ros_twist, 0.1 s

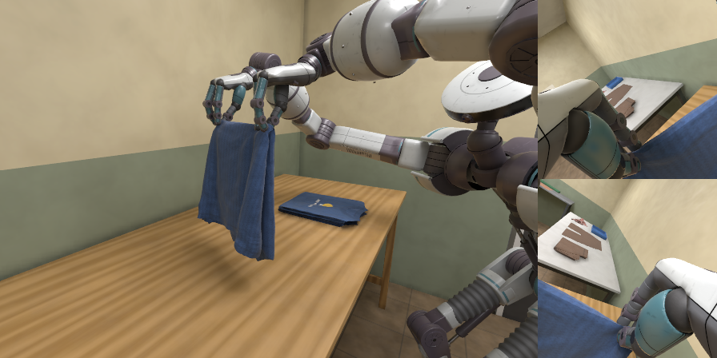R 883 -181 432, 30 17 -94, 81 48 34, 0, tips 21 47 153, 30 66 155, 6 63 153. L 779 6 428, 30 18 -94, -82 -46 -35, 1, tips 22 -38 154, 34 -57 153, 5 -62 154. Base. Camera 851 633 454, -14 -96 -24, -99 14 0

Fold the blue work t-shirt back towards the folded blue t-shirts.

right_twist: {linear: {x: -0.110, y: 0.027, z: 0.009}, angular: {x: -0.01, y: 0.08, z: -0.21}}
right_gripper: {position: 0.000}
right_thumb: {thumb_x: 0.000, thumb_y: 0.000, thumb_z: 0.000}
right_index: {index_x: 0.000, index_y: 0.000, index_z: 0.000}
right_middle: {middle_x: 0.000, middle_y: 0.000, middle_z: 0.000}
left_twist: {linear: {x: -0.073, y: 0.046, z: 0.004}, angular: {x: 0.01, y: -0.04, z: -0.27}}
left_gripper: {position: 0.000}
left_thumb: {thumb_x: 0.000, thumb_y: 0.000, thumb_z: 0.000}
left_index: {index_x: 0.000, index_y: 0.000, index_z: 0.000}
left_middle: {middle_x: 0.000, middle_y: 0.000, middle_z: 0.000}
cmd_vel: {linear: {x: 0.000, y: 0.000}, angular: {z: 0.00}}
